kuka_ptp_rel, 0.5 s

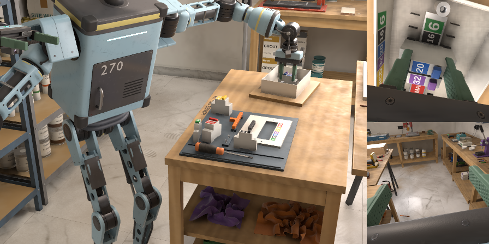R joints 34 54 52 129 -88 79 -6, 373 -436 1332, 91 40 -7, 41 -90 15, 110. L joints 85 96 -84 73 -82 74 -94, 296 735 931, 1 0 -100, -94 -34 -1, 44. Torso joints 472. Base. Camera 1532 -961 1678, -68 60 -43, 66 75 -1

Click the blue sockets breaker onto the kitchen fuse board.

R: PTP_REL {A1 -0.13, A2 -0.16, A3 -0.04, A4 0.01, A5 -0.08, A6 0.02, A7 -0.12}
L: PTP_REL {A1 0.04, A2 0.05, A3 0.49, A4 0.14, A5 -0.41, A6 0.69, A7 -0.10}
L: GRIP(57.1)
